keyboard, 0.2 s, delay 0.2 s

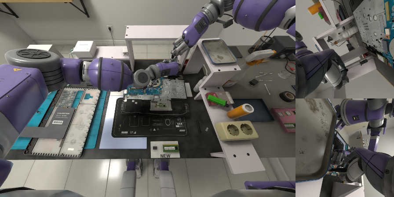R 126 295 394, -51 82 27, -46 1 -89, 21, tips 15 29 124, 23 65 126, 6 65 125, -10 40 66. L 125 357 401, 29 14 95, -96 5 28, 0, tips 17 -37 106, 19 -54 109, 7 -46 62, -11 -43 55. Base. Head 0 63. Camera 499, 0 89 45, 100 0 0

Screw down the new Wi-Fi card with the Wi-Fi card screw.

R> q4 x1 L> thumb 1 -4 -4 index 1 3 -4
